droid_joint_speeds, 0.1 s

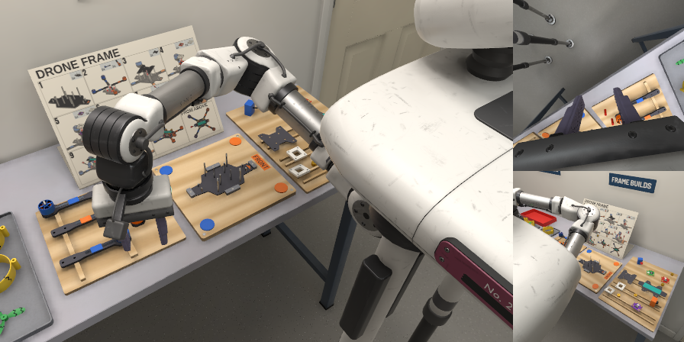R joints -7 108 -71 110 -65 101 -36, 406 387 212, -1 -1 -100, 36 93 -1, 49. Torso joints 601. Base. Camera -48 486 800, 58 -41 -70, -56 -83 2

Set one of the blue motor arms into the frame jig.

[0.20, -0.11, -0.32, -0.34, -0.27, -0.15, 0.27, 0.78, 0.000, 0.000, 0.000, 0.00]
